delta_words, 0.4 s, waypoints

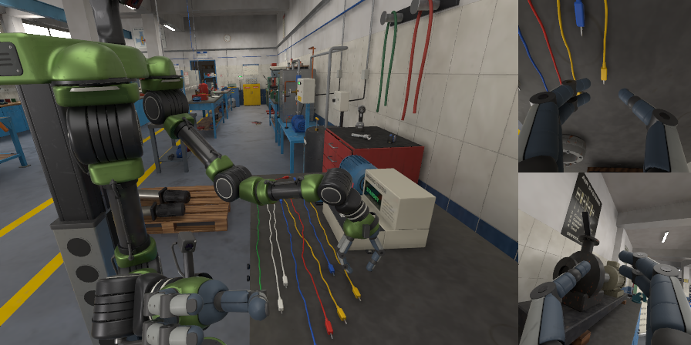R -35 191 172, 47 -58 -67, -88 -26 -40, 40, tips 0 -29 145, 12 28 147, -12 28 146. L 254 499 592, 0 99 -14, 100 0 -2, 40, tips 0 29 146, 12 -28 146, -12 -28 146. Base. Camera 1531, -1 35 94, 100 3 0

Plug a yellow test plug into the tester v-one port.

R right 0 open 1t500500500i500501500m500500500 L left 2 down 51 near 2 tipaway 1 cw 1 tipleft 1 open 1t500500500i500500501m500500501 B500500500
